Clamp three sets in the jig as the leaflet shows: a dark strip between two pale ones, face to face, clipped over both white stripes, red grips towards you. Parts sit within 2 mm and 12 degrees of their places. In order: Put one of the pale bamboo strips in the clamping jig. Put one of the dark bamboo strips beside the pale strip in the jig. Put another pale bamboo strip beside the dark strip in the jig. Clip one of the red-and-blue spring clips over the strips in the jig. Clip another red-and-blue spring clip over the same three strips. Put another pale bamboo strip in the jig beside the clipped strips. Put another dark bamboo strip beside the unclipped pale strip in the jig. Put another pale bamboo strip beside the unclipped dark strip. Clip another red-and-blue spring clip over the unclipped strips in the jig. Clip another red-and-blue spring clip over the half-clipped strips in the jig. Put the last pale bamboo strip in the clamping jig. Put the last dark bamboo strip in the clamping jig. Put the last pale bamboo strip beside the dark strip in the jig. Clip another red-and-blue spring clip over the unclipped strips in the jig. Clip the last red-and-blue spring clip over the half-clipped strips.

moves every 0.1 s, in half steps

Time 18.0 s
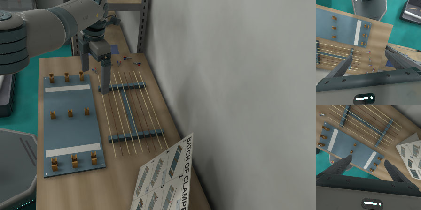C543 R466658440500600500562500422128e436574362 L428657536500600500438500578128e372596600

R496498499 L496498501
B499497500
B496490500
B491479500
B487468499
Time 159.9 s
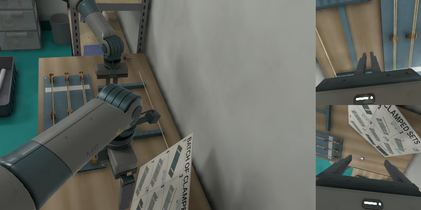C543 R494658344500600500542500409128e447575275 L478716485499600499404498471015e421620542

L659500551
L645500546
L632500543
L616502537
L595508530
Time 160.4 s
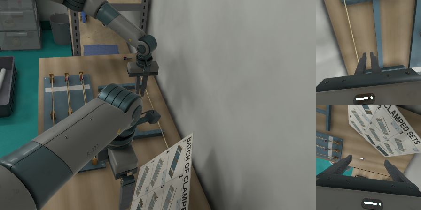C543 R494658344500600500542500409128e447575275 L509717495499600499404498471015e434621523

L573514524
L541516516
L517514508
L501510504
hold
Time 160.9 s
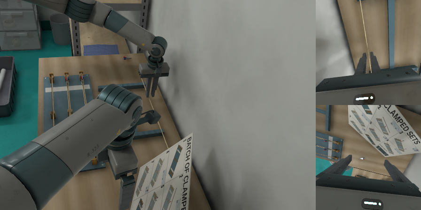C543 R494658344500600500542500409128e447575275 L519720498499600499404499471015e439623508

hold
hold
hold
hold
L494498500
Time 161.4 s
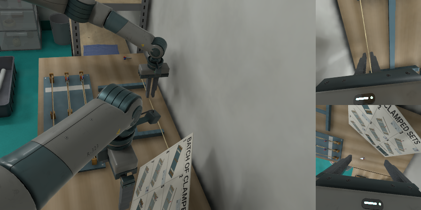C543 R494658344500600500542500409128e447575275 L519720498500600500404500471015e439623508

L491496498
hold
hold
hold
L496498501
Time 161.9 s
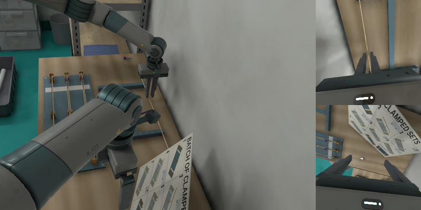C543 R494658344500600500542500409128e447575275 L519720498500600500404500471015e439623509

L494506500
L492516500
L492520500
L494516500
L496510499
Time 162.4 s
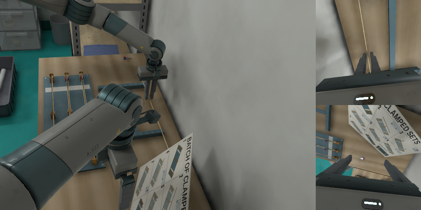C543 R494658344500600500542500409128e447575275 L518723498500600500404500471015e439624507

hold
hold
hold
L494498502500500500485
hold
hold
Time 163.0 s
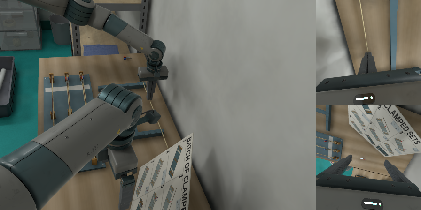C543 R495658344500600500542500409128e447575275 L519724498500600500404500471002e439625506

L489498499500500500500
hold
hold
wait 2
L494496500500500500500
hold
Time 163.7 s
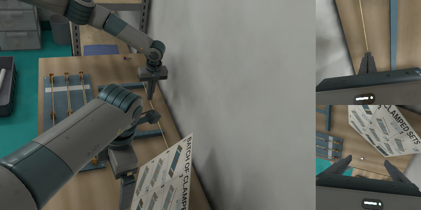C543 R495658344500600500542500409128e447575275 L519724498501600500404501471001e439625507

hold
hold
L496496499500500500500
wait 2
L494498502
hold
L494498502500500500511
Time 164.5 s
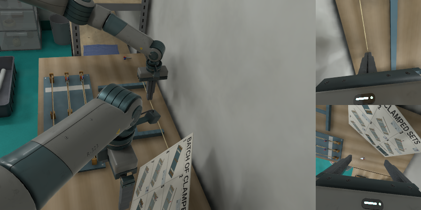C543 R494658344500600500542500409128e447575275 L519724498501600500404501471001e439625507

hold
hold
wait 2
L492498500
L491500498499500502488
hold
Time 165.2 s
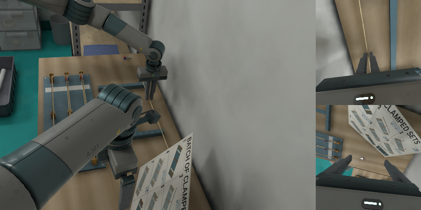C543 R494658344500600500542500409128e447575275 L519724498501600500404502471002e439625507

hold
hold
hold
hold
L491474498
L487448497
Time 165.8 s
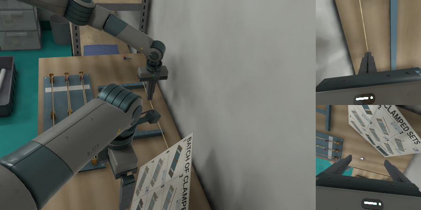C543 R495658344500600500542500409128e447575275 L519724498501600500404501471001e439625507

L476412494
L461396492
L429414482
L402446473
L377474465
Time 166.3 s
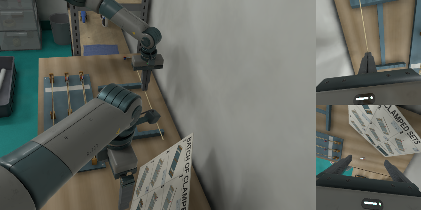C543 R494657344500600500542500409128e447575275 L509707495501600500404501471001e433615527

L361490459
L352494457
L347498454
L347500454
L347500454
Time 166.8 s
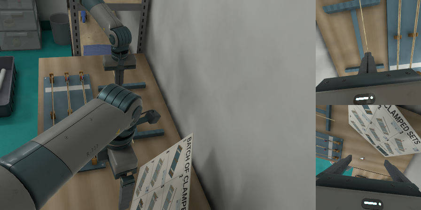C543 R494657344500600500542500409128e447575275 L480706486501600500404501471001e422614544

L347500454
L345500455
L345500455
L347500454e471524516
L347500454501500502500
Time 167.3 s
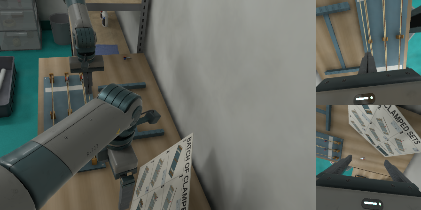C543 R494657344500600500542500409128e447575275 L448706477501600500404501471001e413619552

L348500452
L351508455
L356522458
L384540467e477562485
L424558479
